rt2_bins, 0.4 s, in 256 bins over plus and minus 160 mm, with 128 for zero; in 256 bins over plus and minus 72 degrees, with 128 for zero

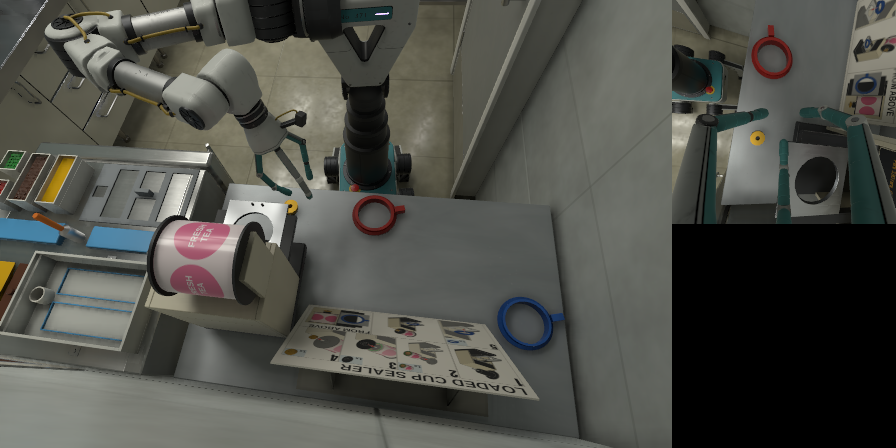R 382 -156 176, 21 29 -93, 90 -43 7, 55, tips 0 -34 199, 30 17 199, -30 17 199. Base. Camera 801 -5 887, -41 -9 -91, -2 100 -9

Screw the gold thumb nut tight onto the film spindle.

0 110 96 69 108 141 138 174 128 128 128 128 128 128 128 128 128 128 128 128
